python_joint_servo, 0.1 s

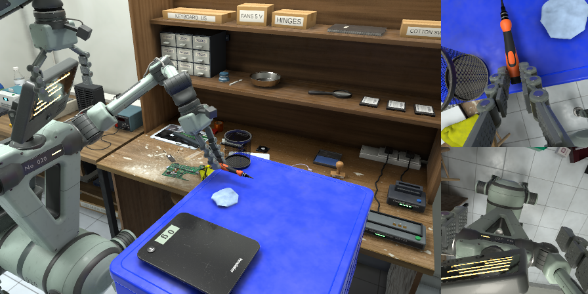R joints 169 11 -118 68 -16 115 -126, 333 -24 559, 0 0 -100, 0 -100 0, 116. L joints 133 41 -110 95 -80 81 45, 627 191 330, 47 2 -88, -8 -99 -7, 16. Torso joints 295. Camera 1027 -558 838, -41 78 -48, 89 46 0
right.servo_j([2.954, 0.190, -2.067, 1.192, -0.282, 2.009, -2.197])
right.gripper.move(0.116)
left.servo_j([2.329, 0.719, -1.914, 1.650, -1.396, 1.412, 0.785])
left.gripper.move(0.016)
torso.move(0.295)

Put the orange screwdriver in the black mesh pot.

left.servo_j([2.351, 0.641, -1.884, 1.511, -1.347, 1.538, 0.538])
left.gripper.move(0.000)
